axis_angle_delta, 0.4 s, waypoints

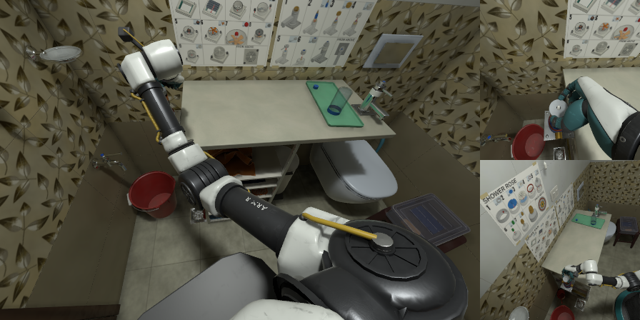R 748 -156 123, 41 37 -84, 68 -74 0, 23, tips 14 21 124, 15 73 125, 6 45 63, -10 43 56, -22 41 51. Base. Head -34 45. Camera 125 -48 474, 48 -39 -78, -55 -83 8

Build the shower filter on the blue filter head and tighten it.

position: 0.0 0.0 -0.8; gripper: 0.8; thumb: 0.1 1.2 -0.2; index: 0.1 -1.2 -0.2; middle: 0.0 0.0 0.0; ring: 0.0 0.0 0.0; little: 0.0 0.0 0.0
base: 0.0 0.0 0.0
